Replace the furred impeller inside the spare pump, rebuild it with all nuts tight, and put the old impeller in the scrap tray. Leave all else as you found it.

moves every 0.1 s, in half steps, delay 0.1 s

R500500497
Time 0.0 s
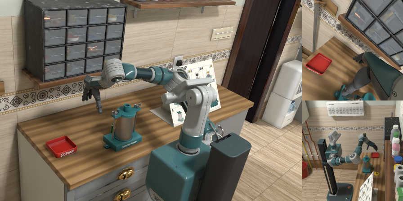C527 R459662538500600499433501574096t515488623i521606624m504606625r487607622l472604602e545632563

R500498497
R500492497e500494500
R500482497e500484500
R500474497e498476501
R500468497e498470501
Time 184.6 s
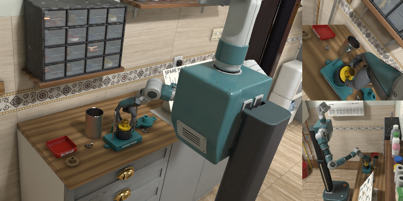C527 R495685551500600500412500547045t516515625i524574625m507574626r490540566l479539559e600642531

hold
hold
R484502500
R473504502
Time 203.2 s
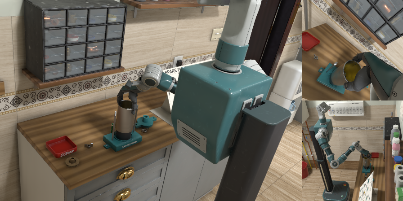C527 R495667550500600500433500574072t516504625i524590625m506591625r490542556l478541551e591644530

R500506497
R500508497
R500508494
R499506496
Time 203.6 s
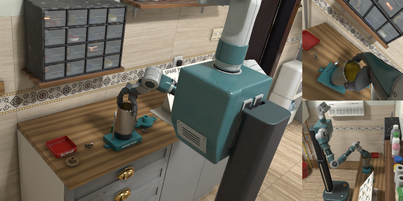C527 R495669550500600500433500574072t516504625i524590625m506591625r490542556l478541551e592645529

R500506497
R500506497
R500508497
R500506497t501538494r499501499l500501499
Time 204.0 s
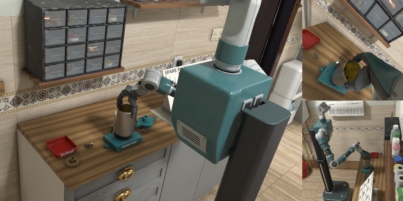C527 R495671550500600500433500574072t516504625i524590625m506591625r490542556l478541551e592646529

R500506497
R500506497
R500508497
R499508496
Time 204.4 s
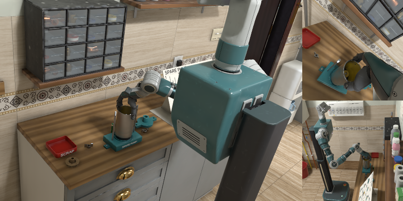C527 R495674550500600500433500574072t515504625i524590625m506591625r489543556l478542551e593646528

R499506496
R499506496
R500506497
R500508497
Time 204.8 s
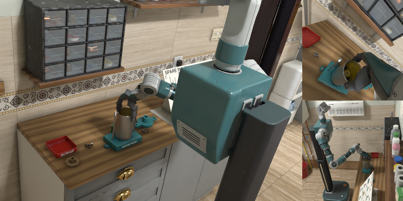C527 R495676550500600500433500574072t515504625i524590625m506591625r489543556l478542551e593647527

R500506497
R500506497
R502506496
R500496497
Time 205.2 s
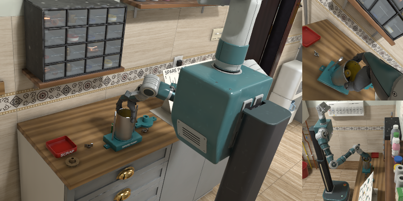C527 R495677551500600500433500574072t515504624i524590625m506591625r489543556l478542551e594647527

hold
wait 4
R500500494t502531497i498483500m500484499
Rt500512500i499494500m500494500
Rt500499500i500501500m500501500
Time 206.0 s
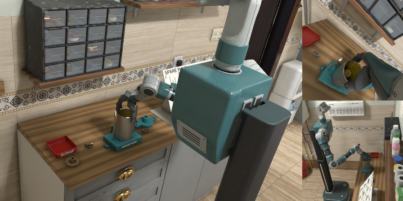C527 R495677551500600500433500574072t515504625i524590625m506591625r489543556l478542551e593647527

Rt500499500i500501500
Rt500499500i500501500m500501500
Rt500498500i500502500m500501500
R500498497t500495500i500504500m500504500r500500501l500500501
Rt500491500i500508500m500510500r500498504l501498504
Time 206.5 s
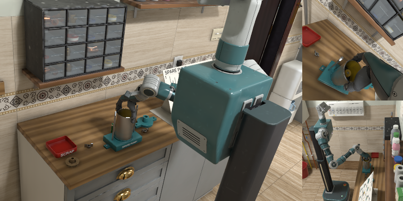C527 R495677550500600500433500574077t515501624i524593625m506594625r489543556l478542551e594647527

Rm500508500r500499504l501497504
Rt500497500i500502500m500503500r500498506l500499503
Rm500498500l500500502
R500484497r500500504
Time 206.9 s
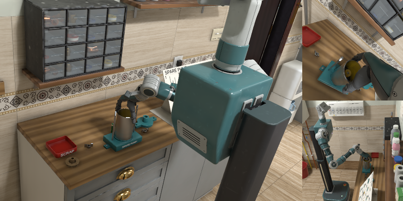C527 R495677550500600500433500574094t515493624i524601625m506602625r490541560l478540555e594647527

R500466497t500501500i500498500m500498500r500500504l501499504
R504440505t500507500i500492500m500493500l501499504
R510432515t500511500i500488500m500488500
R523462540t500510500i500488500m500488500
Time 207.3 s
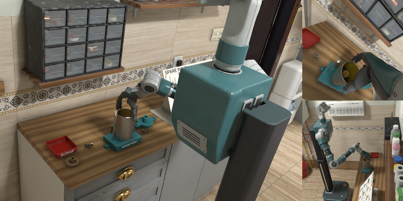C527 R496671551500600500433500574087t515496625i524596625m506598625r490540566l478539559e593646528

R538512564t500510500i500488500m500488500
R547546578t500510500i500489500m500488500
R548554579t500510500i500495500m500495500
R547556578t500507500i500497500m500495500
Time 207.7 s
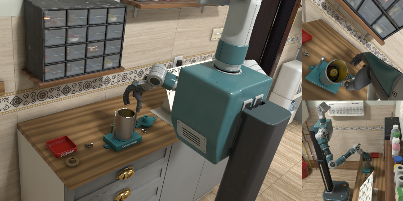C527 R502671562500600500433500574057t515509625i524580625m506582625r490540566l478539560e599642531

R547556578t501505499i499495499m500496499r500500499l500500499
R547556578t500499500i500499500m500498500r501500500l501500500
R547554578t500504500i500498500m500498500
R545552575t499500500i500502500m500501500l500500501
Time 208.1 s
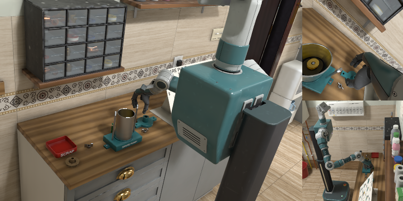C527 R512682578500600500433500574045t515516624i524576625m506577625r490540566l479539559e606640531

R541552567t500501500i500501500
R529546547t500499500m500501500r499500500
R515540524
R504524505
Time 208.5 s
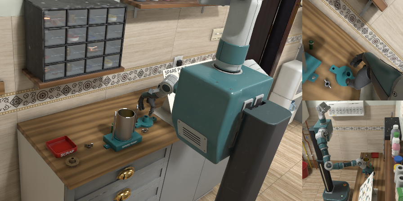C527 R520693592500600500433500574045t515517625i524577625m506578625r490540566l478539560e608639532

hold
hold
hold
R500514497
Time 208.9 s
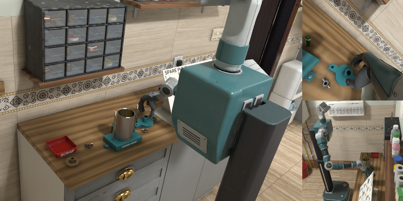C527 R521696593500600500433500574046t515517625i524577625m506578625r490540566l478539560e608640531

R500530497
R500540497499502498500
R500534497
R500522497
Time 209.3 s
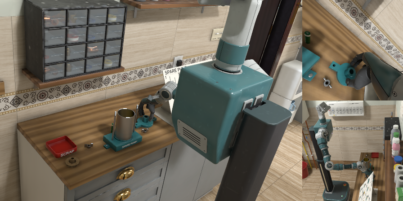C527 R521702593500600500433500575046t515517625i524577625m506578625r490540566l478539560e606641530

hold
hold
Rt500503500i500498500m500498500
Rt500505500i500495500m500496500
Rt500505500m500496500
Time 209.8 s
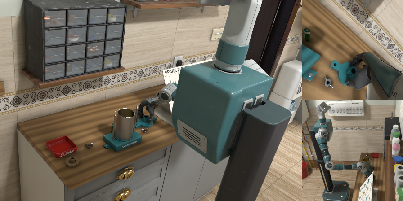C527 R521704593500600500434500575045t515517625i524577625m506577625r490540566l478539560e605642530

Rt500505500i500495500m500496500
Rt500505500i500495500m500496500
Rt500505500i500495500m500496500
Rt500505500i500495500m500496500
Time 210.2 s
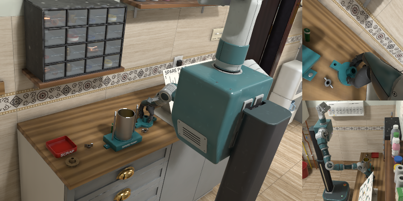C527 R521704593500600500434500575033t515524625i524570625m506572625r490540566l478539560e605642530

Rt500505500i500495500m500496500
Rt500500499i500495500m500496500
Ri500501500m500498500
Rt501509498i499496499m500498499r500500499l501500499
Rt501518496i499493498m500495498r500500497l501500497
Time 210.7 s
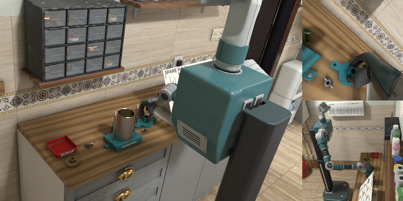C527 R521704593500600500434500575027t515525624i524566626m506567625r490540566l478539560e605642530

Rt502520495i499491498m500494498
Rt501518495m500493497r500500497l501500497
Rt501518495i498491497m500492497r500500497l501501497
hold
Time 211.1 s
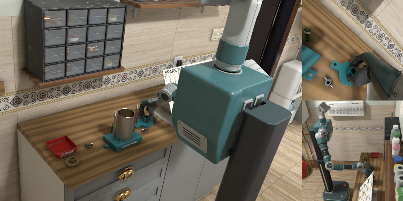C527 R521704593500600500434500575023t516528624i524566626m506567625r490540563l479539557e605642529

Rr500500497l500500498
Rt501519494i499491497r500501497l500500498
R499488498t501520494i499490497m500492497l500500498
R496472495r500501497l500501498
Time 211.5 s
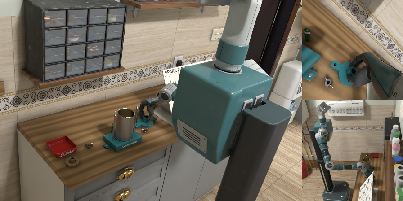C527 R521704593500600500434500575023t515528624i524565625m506567625r490540559l479540553e605642530

R481448490m500491497e502486514
R462428477e490486516
R446414470500502500500r500501499l500501499e474490516
R436408465e463492515
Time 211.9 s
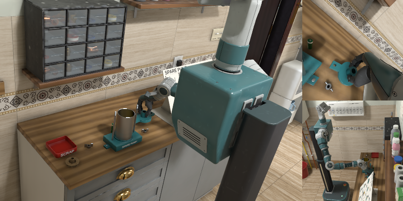C527 R516694591500600500434500575023t514529624i524565625m506567625r490541557l478541552e605640531

R434408464500502500500
R434410464500502500500t503519494r499502499
R435410466
R435410463500502500500
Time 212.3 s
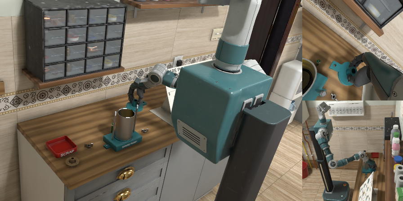C527 R503677585500600500435500576023t515529624i524565625m507567625r490543556l478542551e597639534

R440412454500502500500
R449418439500502500500
R469434419500502500500
R493458401
